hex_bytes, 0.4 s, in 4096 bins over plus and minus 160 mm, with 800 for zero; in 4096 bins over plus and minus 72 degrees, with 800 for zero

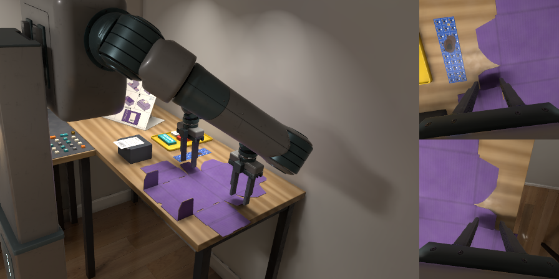R 185 726 1094, -2 100 3, 65 4 -76, 60. L -20 725 1331, 2 100 -3, 65 -4 -76, 60. Base. Camera 766, 4 42 91, 100 -10 0

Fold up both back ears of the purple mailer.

8037287EC8178028008847FF8B38217F4802800877800800800
